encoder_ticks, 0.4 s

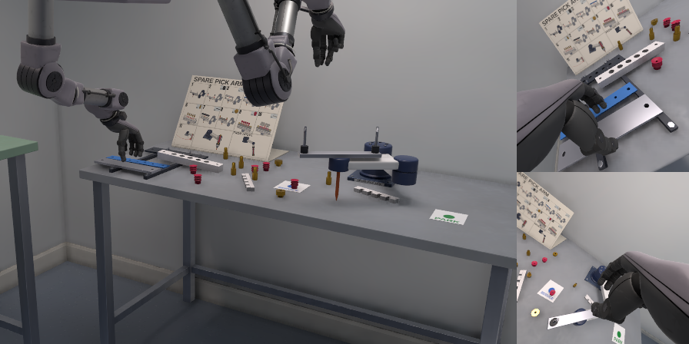R joints 13 17 128 15 -102 11, 480 -321 408, 1 0 -100, 100 -1 1, 32, tips 15 23 124, 23 71 125, 5 71 125, -11 40 66, -27 37 59. L joints -5 8 82 17 -40 -4, 439 310 55, 0 -10 -99, -100 0 0, 57, tips 15 -11 124, 24 -83 125, 5 -83 125, -14 -83 122, -36 -83 109. Torso joints 634. Base. Camera -1060 -902 564, 86 42 -28, 45 -89 3
2200,2237,3499,2224,885,2170,32,15,23,124,23,71,125,5,71,125,-11,40,66,-27,37,59,1996,2142,2978,2238,1588,2004,57,15,-11,124,24,-83,125,5,-83,125,-14,-83,122,-36,-83,109,634,0,0,2048

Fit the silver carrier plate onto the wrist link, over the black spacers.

2200,2237,3499,2224,885,2170,32,15,23,124,23,70,125,5,71,125,-12,40,65,-27,38,59,2024,2136,2891,2257,1642,1978,57,15,-10,124,24,-83,125,5,-83,125,-14,-83,122,-36,-83,109,634,0,0,2048
